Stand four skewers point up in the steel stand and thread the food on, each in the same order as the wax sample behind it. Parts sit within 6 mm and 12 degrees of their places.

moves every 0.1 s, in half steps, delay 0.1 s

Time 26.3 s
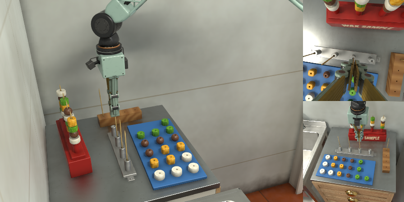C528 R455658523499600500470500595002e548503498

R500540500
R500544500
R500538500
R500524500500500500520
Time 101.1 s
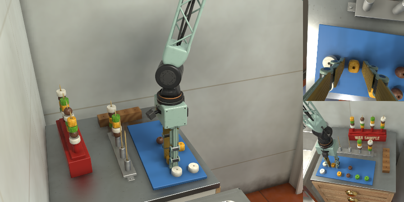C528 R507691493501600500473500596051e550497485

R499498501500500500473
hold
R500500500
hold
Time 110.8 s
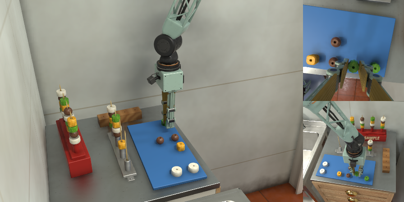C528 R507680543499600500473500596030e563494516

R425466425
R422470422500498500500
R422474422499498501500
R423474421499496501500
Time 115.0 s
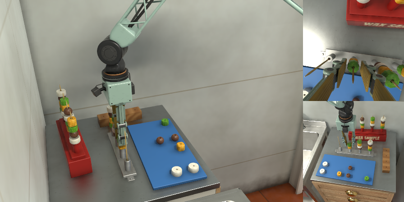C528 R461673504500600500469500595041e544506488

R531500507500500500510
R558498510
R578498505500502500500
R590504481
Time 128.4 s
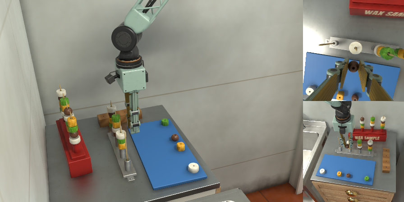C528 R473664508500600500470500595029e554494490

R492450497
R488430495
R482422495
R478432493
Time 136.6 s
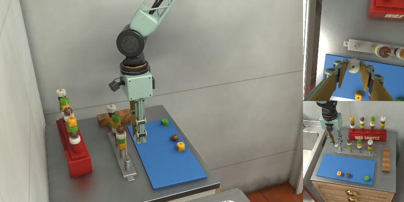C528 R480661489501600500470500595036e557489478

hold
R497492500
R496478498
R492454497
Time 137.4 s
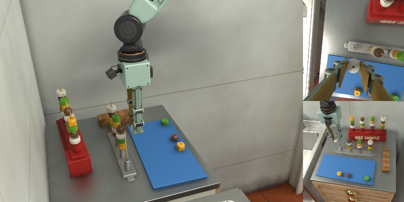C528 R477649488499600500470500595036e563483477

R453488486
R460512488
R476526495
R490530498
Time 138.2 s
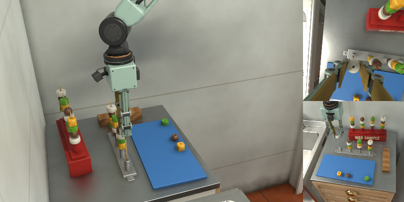C528 R468653485501600500470500595036e555490476

R501598499
R500594500
R500580500
R500552500
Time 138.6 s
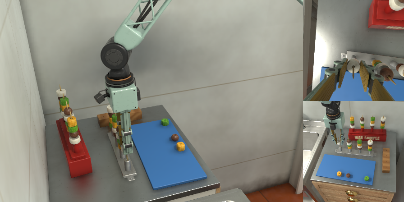C528 R468672485501600500470500595036e546501477

R500530500500500503511
R500512500
hold
hold
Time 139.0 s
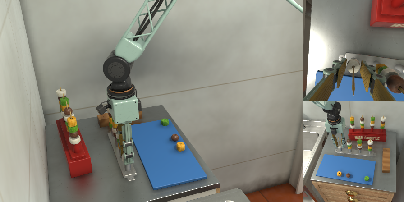C528 R468680485500600500470500595047e543505477

hold
hold
R514500504
R532498509500500500505
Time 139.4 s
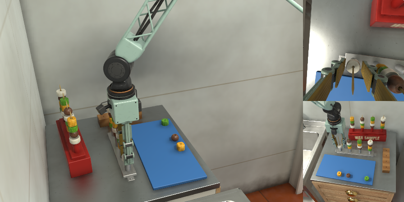C528 R468680485500600500470500595047e543505477

R561496523
R580496538
R586500560
R581500575
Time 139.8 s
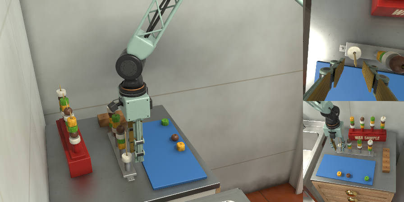C528 R479680490499600500470500595052e548499480

R575502583500502497500
R575500586
R573502587500502497500
R573502587
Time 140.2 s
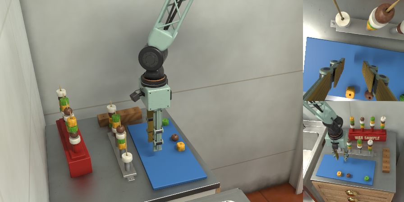C528 R495680507498600500471500596052e555494492

R569502583502502496500
R564500574
R548502556
R532500536
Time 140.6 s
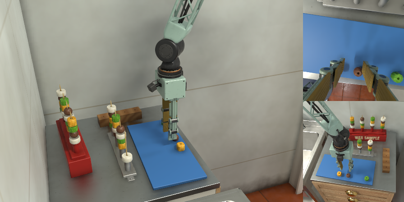C528 R509680524499600499472501596052e562491505

R515500516503502497500
hold
hold
hold
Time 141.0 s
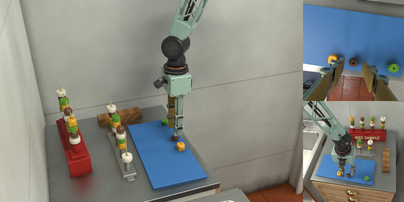C528 R514680529499600499473500596052e564490509

R500512500
R500524500
R500536500
R499540499
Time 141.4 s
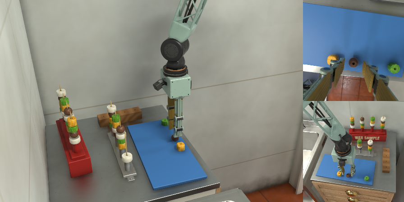C528 R514683529500600500473500596052e562492509

R497538500
R500530500
R500514500
hold
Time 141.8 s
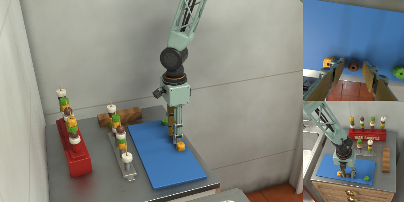C528 R513690529501600500473500596052e557498511

R500500500
R500500500500500500474
hold
R500500500
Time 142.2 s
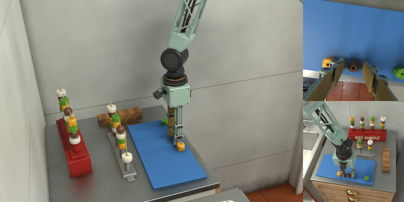C528 R513691529500600500473500596050e557498511

hold
hold
hold
R500500500500500500496
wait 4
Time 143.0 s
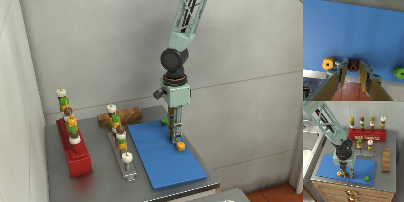C528 R513691529500600500473500596029e557498511

hold
R500484500
R499466499
R491438490
R477424475
R457428450500498497500
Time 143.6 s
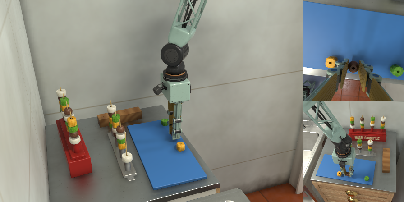C528 R513684528499600500473500596029e561493508

R440446430
R429462418499498499500
R427468415
R427468415497498503500
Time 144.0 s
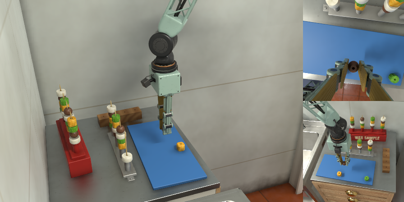C528 R502671515501600501472499596029e562487496

R427468415497496503500
R431470417
R436472426
R452480444
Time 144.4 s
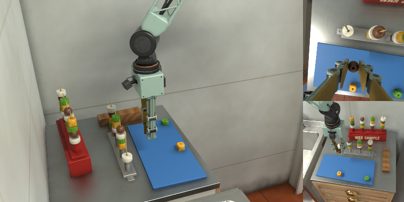C528 R487664497501600501470499595029e559488483

R468488464
R485496484
R496498496
hold
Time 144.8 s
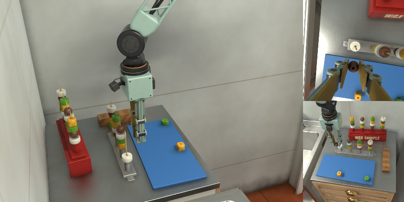C528 R479661489501600501470499595029e557489478

hold
R500492500
R496478498
R492454497
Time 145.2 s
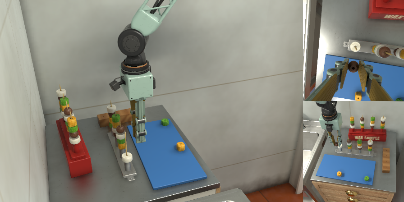C528 R479661489500600500470500595029e558488478

R486438496
R483432496500498497500
R475440493
R461466489
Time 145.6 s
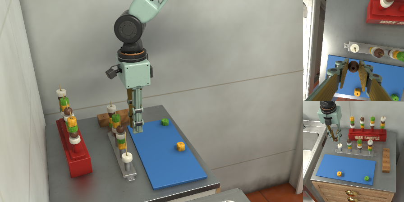C528 R477649488500600500470500595029e562483477

R453488486
R461512489
R478526493
R490530498
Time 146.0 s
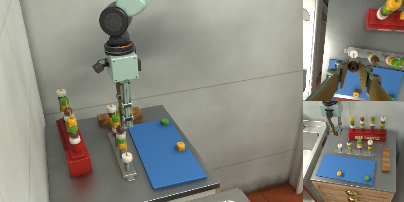C528 R469645486502600500469500595029e559486475

R499532499
R500542500
R499556499
R499574499
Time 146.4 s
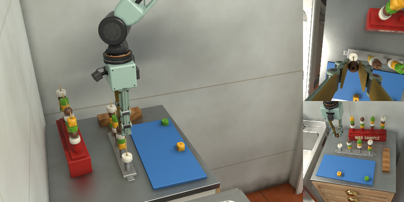C528 R468652485501600500469500595029e555490476

R499586499
R499580499
R500566500
R503544500
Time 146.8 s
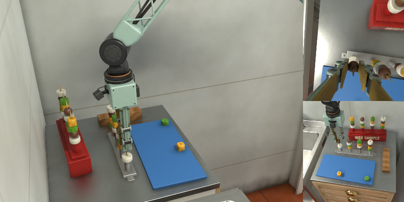C528 R467669485502600500469501595029e547499476

R500526500500500503511
R500510500
R500502500
hold
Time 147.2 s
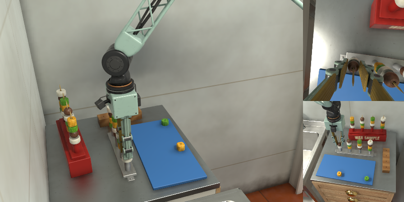C528 R467675485501600500469500595040e545502477

hold
hold
hold
R514500504
R531498510500500500511
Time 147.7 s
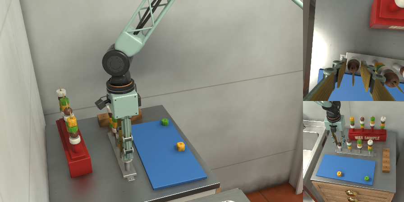C528 R468675485500600500469500595041e545502477

R557498527
R571498543
R569502570
R553504592499502499500
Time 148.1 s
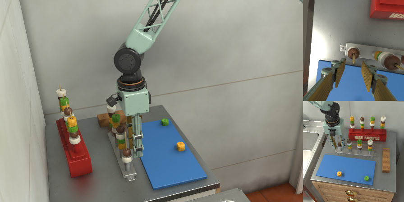C528 R478675490500600500469500595052e549497480

R541508606
R538510608500502497500
R537510607
R538508608
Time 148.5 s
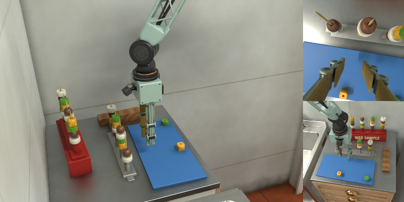C528 R487676511499600499470501595052e554495494

R537508607504502499500
R537508607
R537508607503502500500
R537508607501502499500
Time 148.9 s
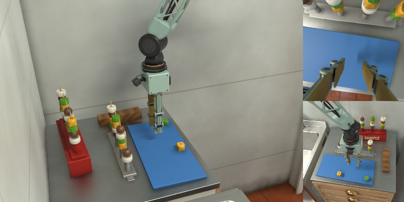C528 R495678533500600499471501596052e558497509

R536508602
R533508594504502499500
R528506569
R518504543
